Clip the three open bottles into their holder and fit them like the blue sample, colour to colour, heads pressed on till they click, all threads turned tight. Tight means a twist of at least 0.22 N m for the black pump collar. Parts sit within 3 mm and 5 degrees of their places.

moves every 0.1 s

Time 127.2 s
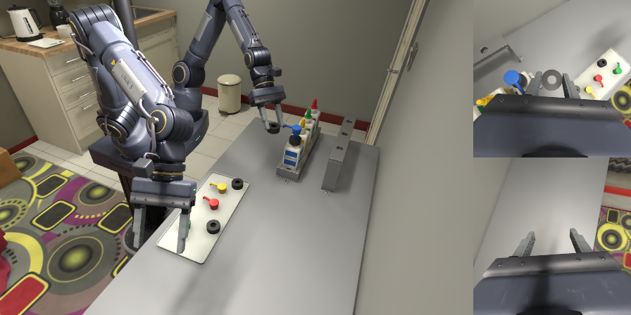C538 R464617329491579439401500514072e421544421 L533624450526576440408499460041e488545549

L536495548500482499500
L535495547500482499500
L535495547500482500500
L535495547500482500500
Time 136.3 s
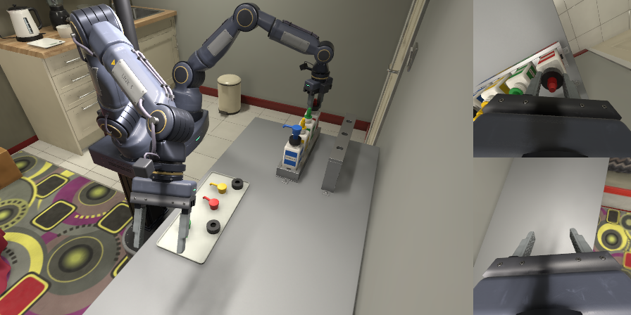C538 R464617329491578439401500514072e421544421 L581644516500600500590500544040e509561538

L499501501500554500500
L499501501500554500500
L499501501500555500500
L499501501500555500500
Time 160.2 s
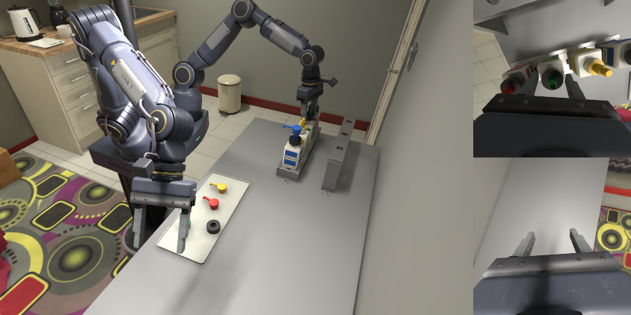C538 R464617329491578439401500514072e421544421 L571643497506600493436499423054e508560548

L498503502509447512500
L498502501503445506500
L499501501501445501500e499499490
L499501501500446500500
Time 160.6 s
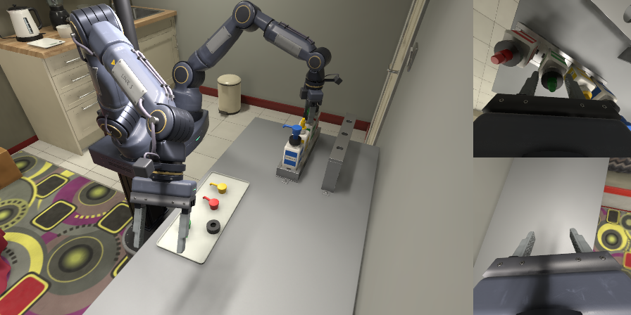C538 R464617329491578439401500514072e421544421 L571644497500600500513500401054e509561539

L499501501500445500500
L499501500500445500500
L499501500500445499500
L499501501500445499500
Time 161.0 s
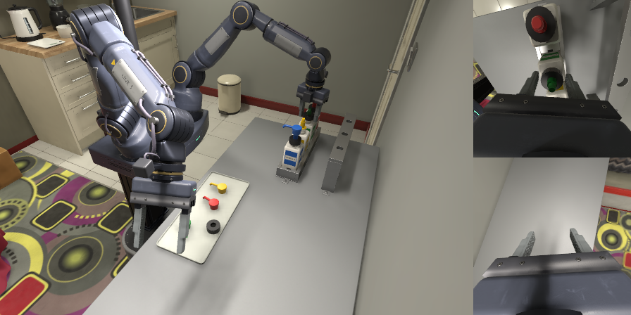C538 R464617329491578439401500514072e421544421 L571644497500600501581500442054e507559534

L499500501500445500500
L499500501499446500500
L499500500500445499500
L499501501500444499500
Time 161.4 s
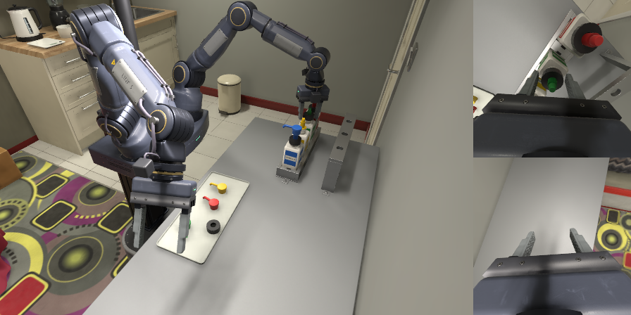C538 R464617329491578439401500514072e421544421 L571644497500600501598500520054e504558529

L500501500500445500500
L500501501500446500500
L499500501500458500460
L499500501500480500460
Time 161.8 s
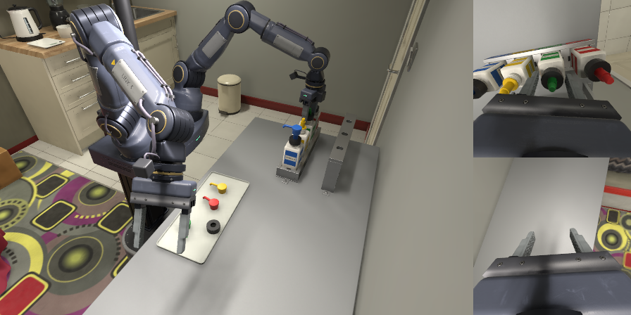C538 R464617329491578439401500514072e421544421 L571644497500600500563500578054e502558524

L499501501500495500460
L499501501500500499460
L499501501500500499490
L499501501500500500490
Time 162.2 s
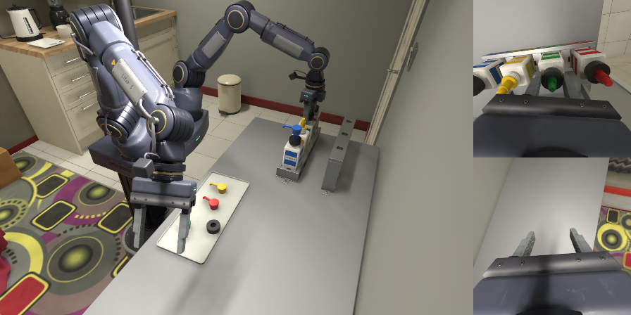C538 R464617329491578439401500514072e421544421 L571644497500600500562500579041e502558523

L499501501500512500490e503501506
L499501501500534500500
L499501501500550500500
L499501501500555500500
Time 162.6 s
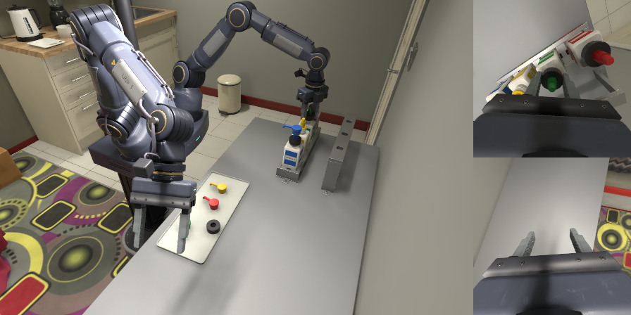C538 R464617329491578439401500514072e421544421 L571644497500600500593500536041e504558527

L499501501500555500500
L499501501500554500500
L499501501500554500500
L499501501500555500500
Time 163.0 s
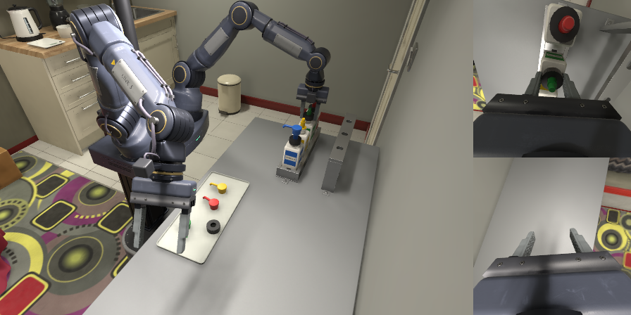C538 R464617329491578439401500514072e421544421 L571644497500600500590500457041e506559532

L499501501500554500500
L499501501500554500500
L499501501500555500500
L499501501500555500500
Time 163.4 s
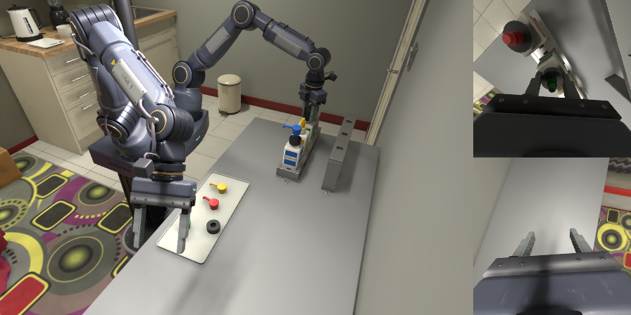C538 R464617329491578439401500514072e421544421 L571644497500600500530500404041e508560537

L499501501500553500500e508507512
L499501501500554500500
L499501501500555500500
L499501501500555500500
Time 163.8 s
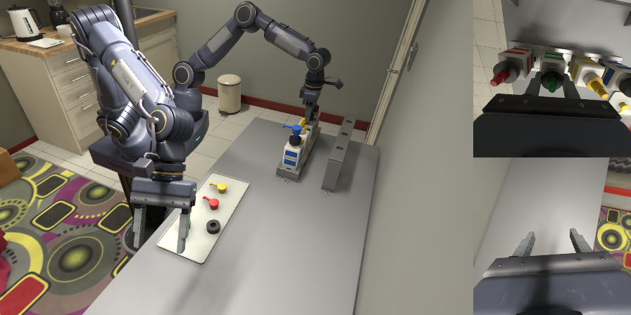C538 R464617329491578439401500514072e421544421 L571644497500600500451500413041e510562542

L499501501500554500500
L499501501500554500500
L499501501500555500500
L499501501500554500500
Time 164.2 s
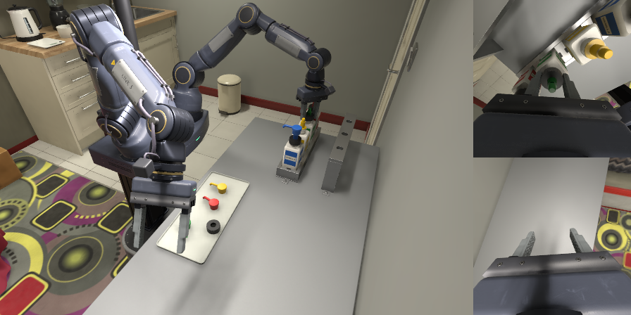C538 R464617329491578439401500514072e421544421 L571644497500600500403500475041e512564545

L499501501501554500500
L499501501501555500500
L499501501500555500500
L499501501500554500500
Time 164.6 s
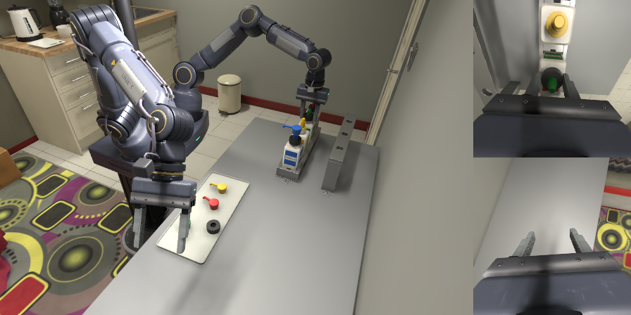C538 R464617329491578439401500514072e421544421 L571644497500600500415500553041e514567548

L499501501500554500500e507509508
L499501501500554500500
L499501501500554500500
L499501501500555500500
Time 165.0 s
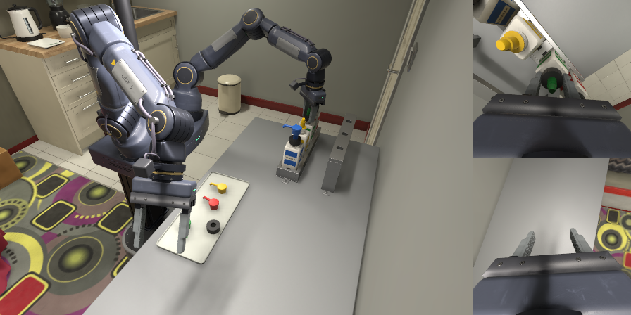C538 R464617329491578439401500514072e421544421 L571645497500600500482500598041e517570552

L499501501500555500500
L499501501500554500500
L499501501500542500500
L499501501500520500500
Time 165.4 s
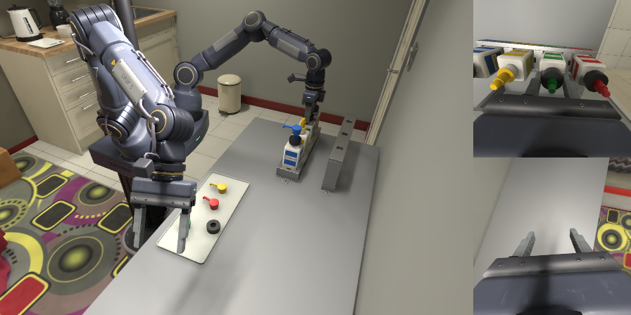C538 R464617329491578439401500514072e421544421 L571645497500600500547500588041e518573554

hold
hold
L499501501500500500513
hold
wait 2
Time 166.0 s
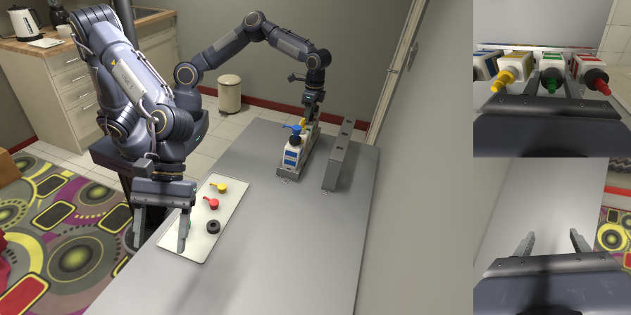C538 R464617329491578439401500514072e421544421 L571645497500600500548500588053e518573554

hold
hold
L499500500500496500500
L499500500500477500500
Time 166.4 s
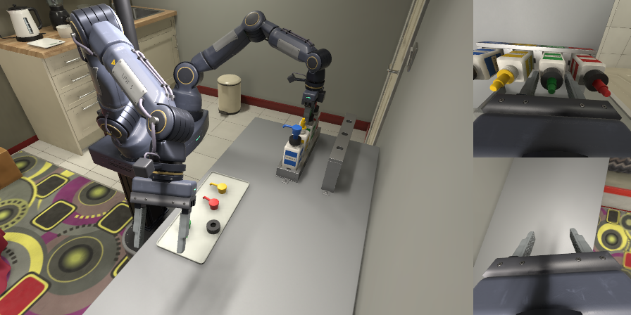C538 R464617329491578439401500514072e421544421 L571645497500600500543500590054e518573554

L499500500500457500500e498496495
L499501501500447500500
L499501501500445500500
L499500501500446500500
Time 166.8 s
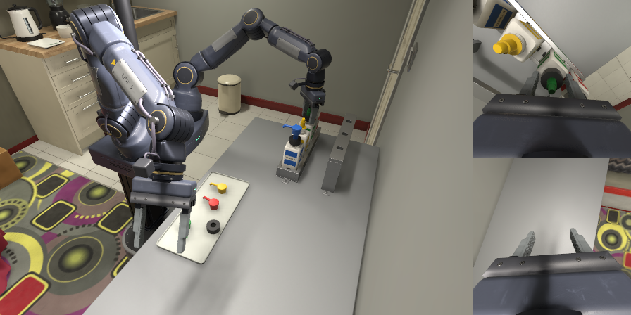C538 R464617329491578439401500514072e421544421 L571645497500600500466500594054e517570552

L499500501500447500500
L499500500500447500500
L499500500500446500500e497496493
L500500501500445500500
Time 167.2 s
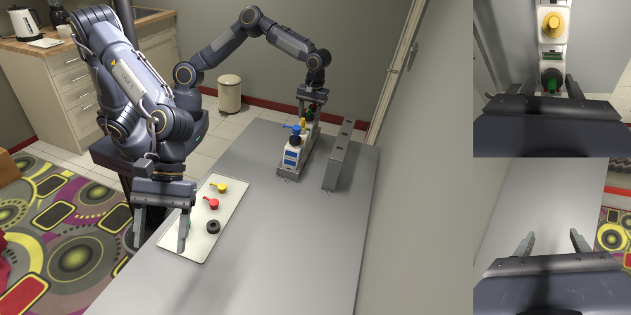C538 R464617329491578439401500514072e421544421 L571645497500600500409500541054e515567549

L500501502501446500500
L499501500500445500500
L498501500500446500500
L499500501500446500500
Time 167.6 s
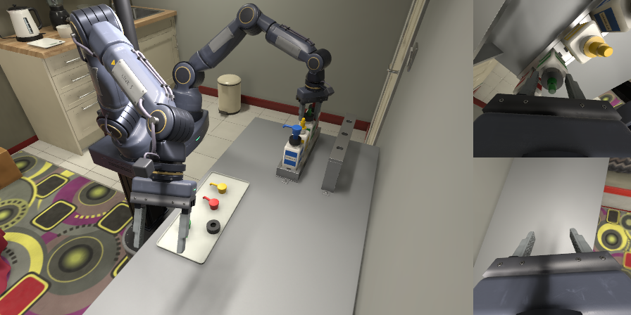C538 R464617329491578439401500514072e421544421 L571645497500600500407500462054e513565545

L499500501500446500500
L499500501500445500500
L499501501500445500500
L499501500500446499500
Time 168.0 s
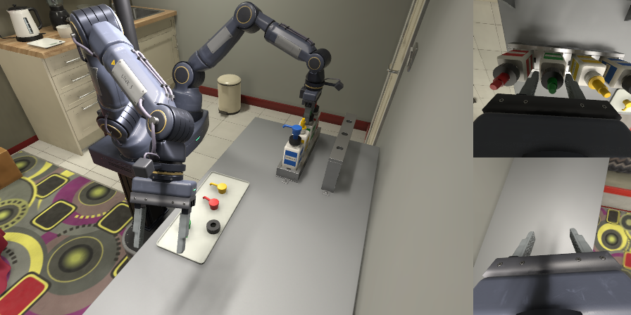C538 R464617329491578439401500514072e421544421 L571645497500600500465500406054e510562541

L499500500500446500500e497497492
L499500501500446500500
L500501501500445500500
L499501500500447500500
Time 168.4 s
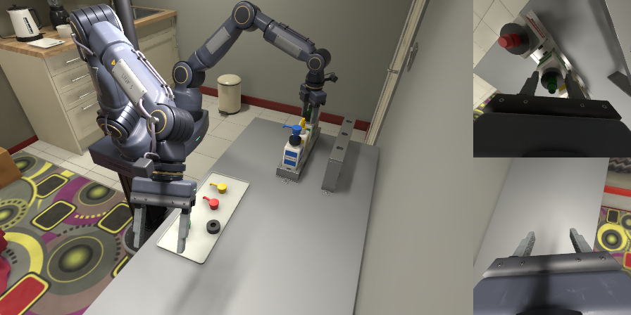C538 R464617329491578439401500514072e421544421 L571645497500600500544500410054e509561537

L499501501500446500500
L499500501500446500500
L499500501500446499500
L499500501500445499500
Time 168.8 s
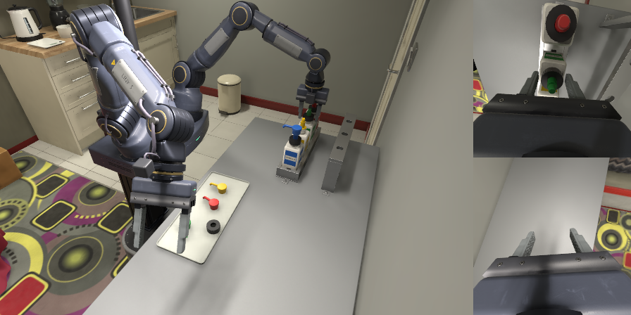C538 R464617329491578439401500514072e421544421 L571645497500600500596500471054e506559532

L499501501500445500500
L500501501500446500500
L500501501500446500500e497499491
L499500500500446500500
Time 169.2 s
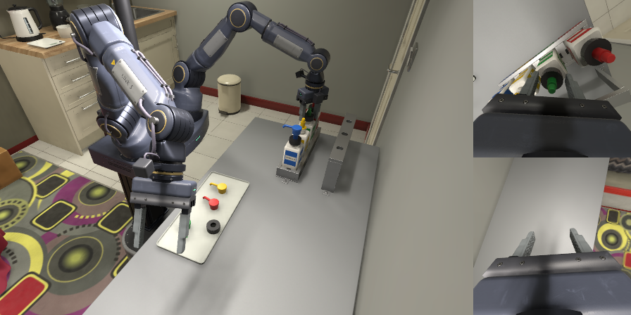C538 R464617329491578439401500514072e421544421 L571645497500600500587500549054e504558527

L499501501500450500500
L499501500500468499500
L499500501500489499500
hold
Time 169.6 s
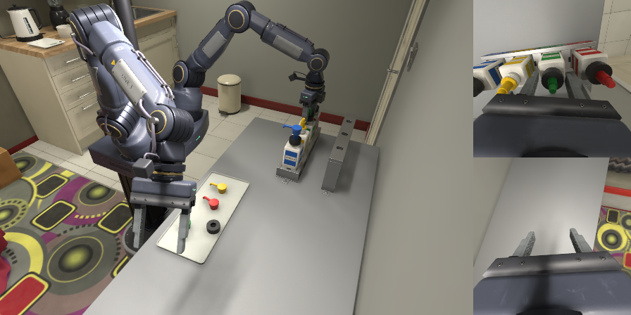C538 R464617329491578439401500514072e421543421 L571645497500600500562500579054e503558524

L499500502500500500460
L499501501500500500460
L499501501500500500460
hold
L500501501500500500460
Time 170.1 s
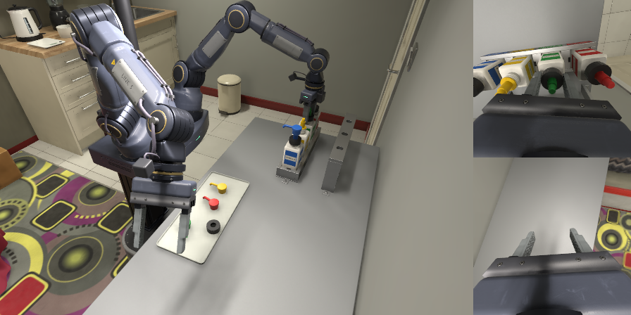C538 R464617329491578439401500514072e421543421 L571645497500600500562500579041e503558524

L499501501500500500490
L499501501500504500490
L499501501500523500490
L499501501500543500500
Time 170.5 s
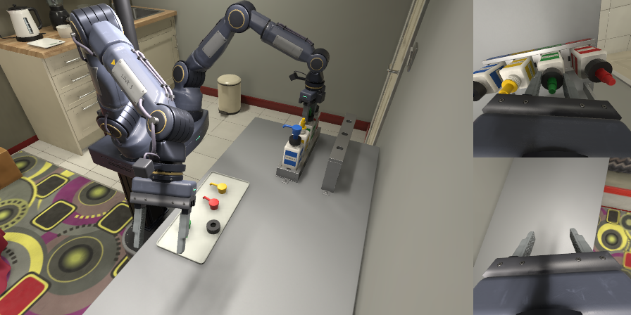C538 R464617329491578439401500514072e421543421 L571645497500600500572500569041e503558525

L499501501500553500500
L499501501500553500500
L499501501500554500500
L499501501500554500500
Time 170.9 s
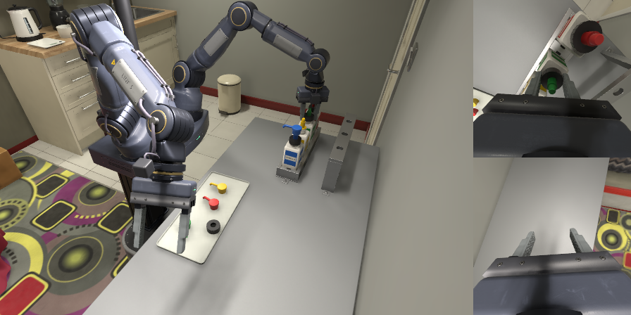C538 R464617329491578439401500514072e421543421 L571645497500600500600500497041e505558530

L499501501500555500500
L499501501500555500500
L499501501501555500500
L499501501501554500500e507506511
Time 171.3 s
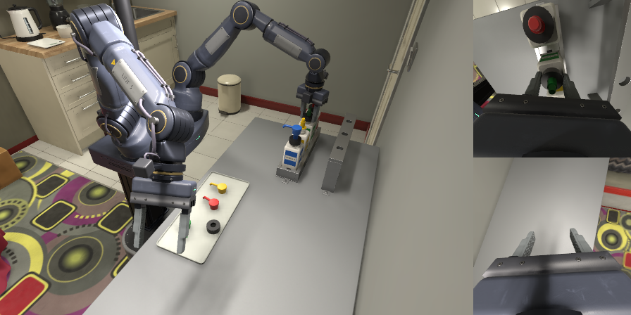C538 R464617329491578439401500514072e421543421 L571645497500600500565500424041e507559535

L499501501500554500500
L499501501500554500500
L499501501501554500500
L499501501501554500500
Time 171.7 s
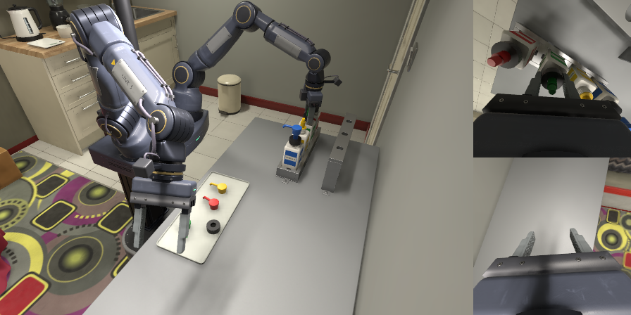C538 R464617329491578439401500514072e421544421 L571645497500600500491500400041e510562540

L499501501501555500500
L499501501501555500500
L499501501501555500500
L499501501501555500500
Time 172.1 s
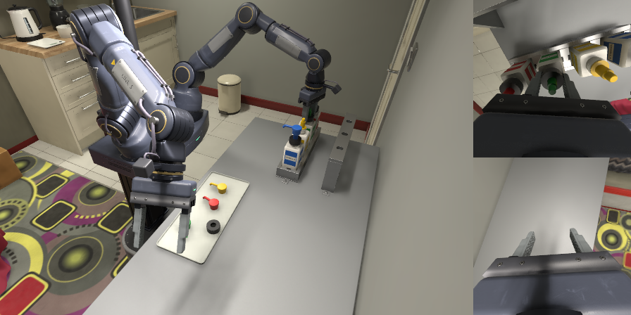C538 R464617329491578439401500514072e421544421 L571645497500600500421500439041e512564544

L499501501500554500500
L499501501500555500500e507508510
L499501501500554500500
L499501501500555500500
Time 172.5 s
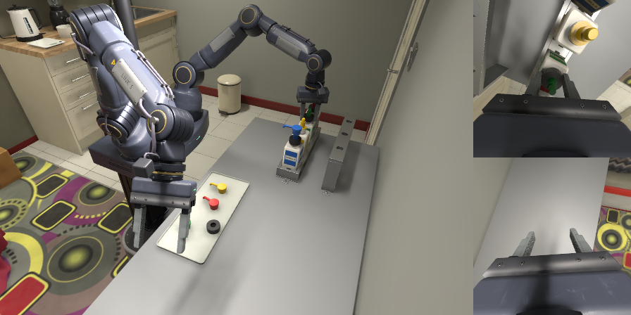C538 R464617329491578439401500514072e421543421 L571645497500600500401500515041e514567548

L499501501500555500500
L499501501500554500500
L499501501500554500500
L499501501500555500500
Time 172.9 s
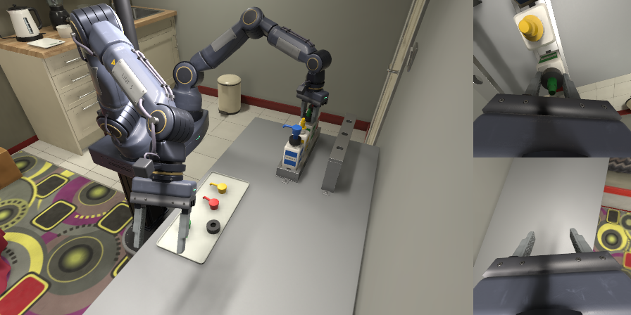C538 R464617329491578439401500514072e421543421 L571646497500600500443500582041e516569550

L499501501500555500500
L499501501500555500500e506510507
L499501501500555500500
L499501501500551500500
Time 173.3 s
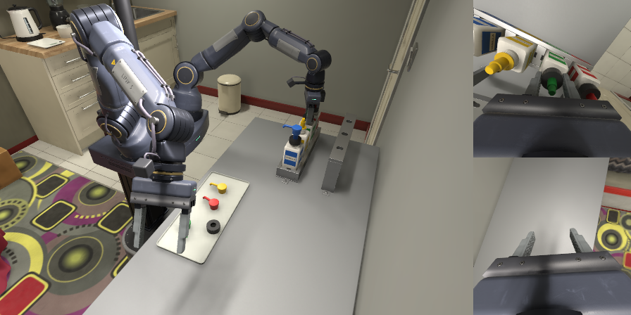C538 R464617329491578439401500514072e421543421 L571646497500600500521500598041e518573554

L499501501500532500500
L499501501500512500500
hold
hold
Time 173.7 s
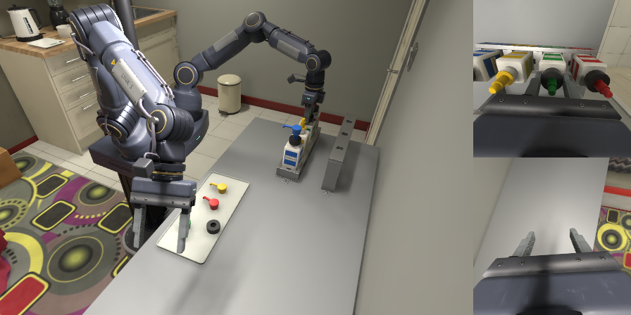C538 R464617329491578439401500514072e421543421 L571646497500600500547500588041e519574554

L500501501500501500513
hold
hold
hold
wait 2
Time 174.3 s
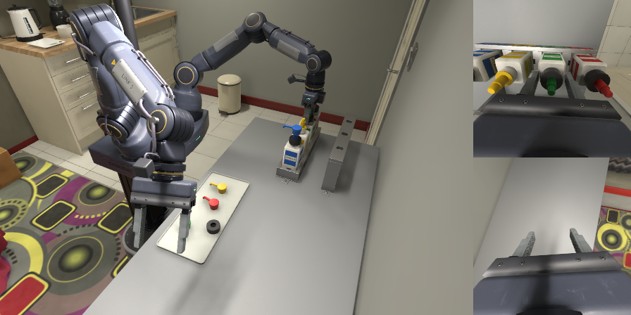C538 R464617329491578439401500514072e421544421 L571646497500600500548500588054e519574554

L498498500
L498490500
L499479500
L499466500
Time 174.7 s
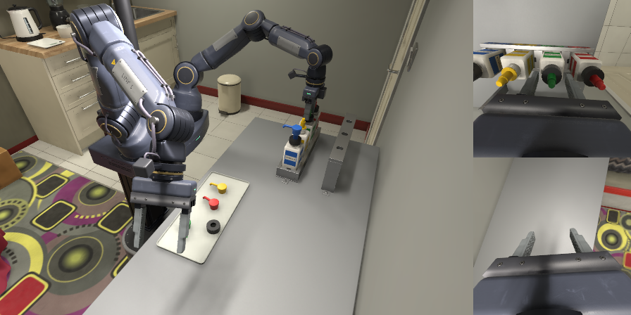C538 R464617329491578439401500514072e421543421 L571640497500600500548500588054e518572554

L497456499500500500503
L492451493501497501500
L485454486501492503500
L477471477502488504500
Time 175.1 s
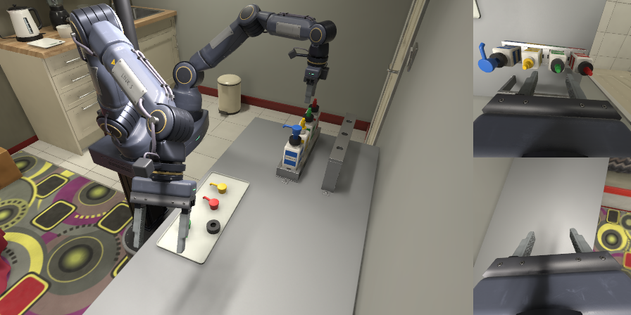C538 R464617329491578439401500514072e421543421 L567620492497600501541500591057e514567550

L471487471502485505500
L468500467502483506500e502503478
L468509467502482507500
L468515466501482507500
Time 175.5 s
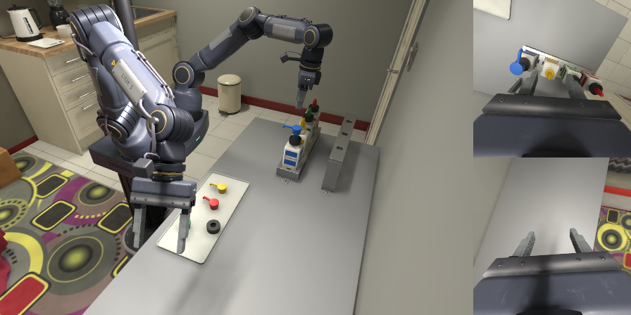C538 R464617329491578439401500514072e421544421 L553620478488599502516500599057e514567541

L469516467501483506500
L468517467500482506500
L468517467499483507500
L468517466499483507500
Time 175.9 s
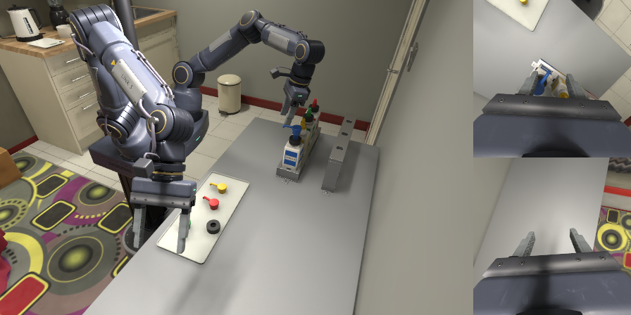C538 R464617329491578439401500514072e421544421 L540627463478598498490500600057e515568534

L468518466499483506500
L468517465498482506500
L468518465498482506500
L469517466497483506500
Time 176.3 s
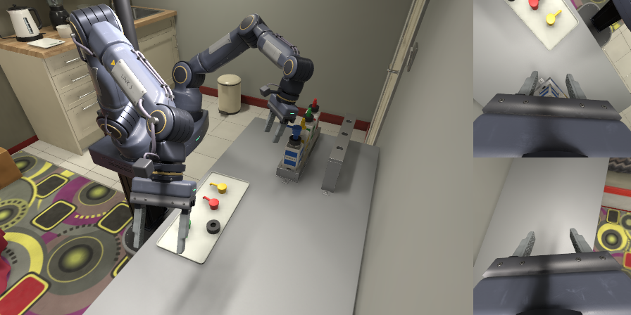C538 R464617329491578439401500514072e421544421 L526635447471595489464499593057e515570527

L469517465497483506500
L470516466497482506500
L470517465496482506500
L471517466495483505500e500506487
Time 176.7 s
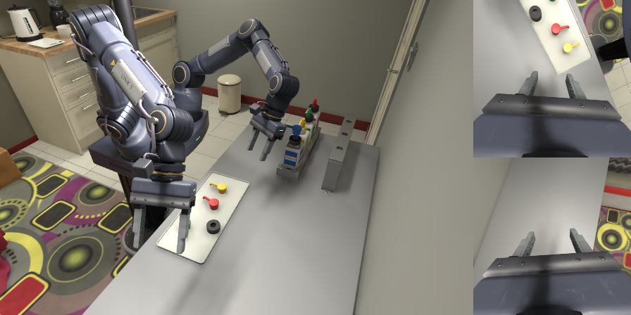C538 R464617329491579439401500514072e421544421 L513642431467591477441499581057e514572520

L470516465495483505500e499506486
L471516465495483504500
L470517465495482504500
L471517465495482504500
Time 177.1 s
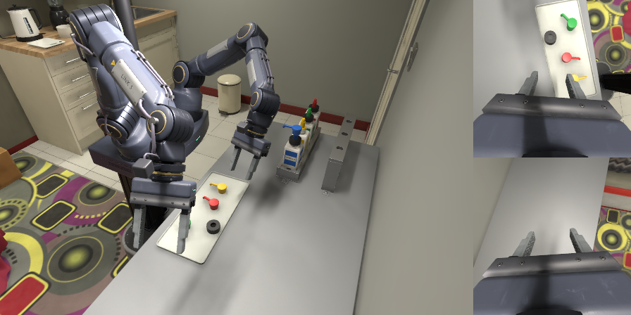C538 R464617329491579439401500514072e421544421 L501649415469587462422499562057e512574513

L472517465494482504500
L471518465493483503500
L472519466494483502500
L474523467494483502500
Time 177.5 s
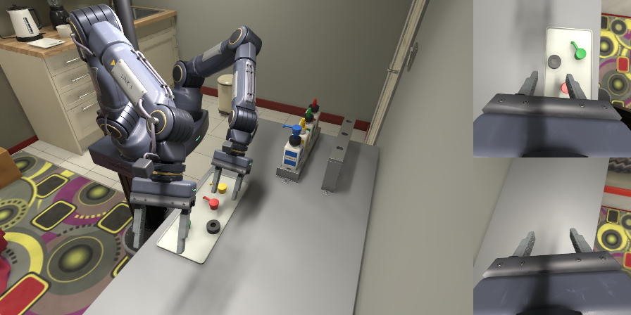C538 R464617329491579439401500514072e421544421 L488657400477582448409499540057e506575502

L477525471494485502500
L484524480496490501500
L491520490497494500500
L497512497
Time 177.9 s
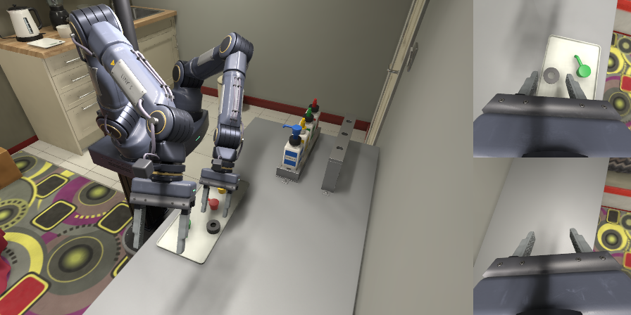C538 R464617329491579439401500514072e421544421 L482667392483579441404499527057e499577492

L499504500
hold
hold
L499506496
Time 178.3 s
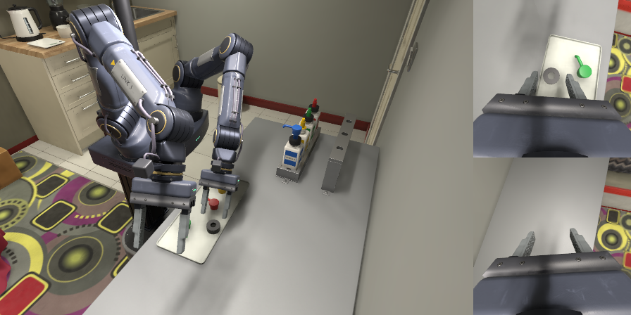C538 R464617329491579439401500514072e421544421 L483667391483579441404500527057e499577491

L498512492
L497518493
L498520496500500500492
L499516499
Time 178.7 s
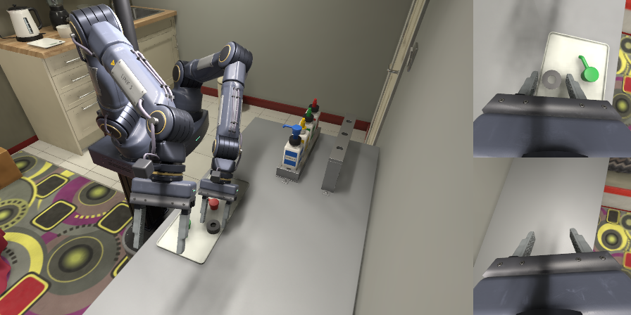C538 R464617329491579439401500514072e421544421 L482675388483579441404500528057e498583487

L500510500
L500504501
L499502502
hold
